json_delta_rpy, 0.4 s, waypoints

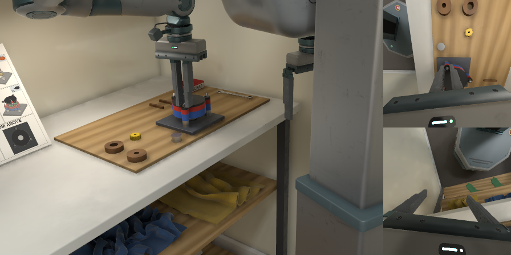R 415 -317 31, 0 0 -100, 0 100 0, 128. L 533 6 92, 0 0 -100, 86 52 0, 17. Base. Camera -481 466 486, 83 -39 -39, -45 -89 -7

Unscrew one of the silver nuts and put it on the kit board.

{"right": {"position": {"x": -0.3, "y": 0.5, "z": 0.3}}, "left": {"position": {"x": -0.5, "y": -0.4, "z": 0.0}, "rotation": {"roll": -0.1, "pitch": 0.1, "yaw": -63.6}}, "base": {"forward": -0.5, "left": -0.2, "turn_left": 0.0}}
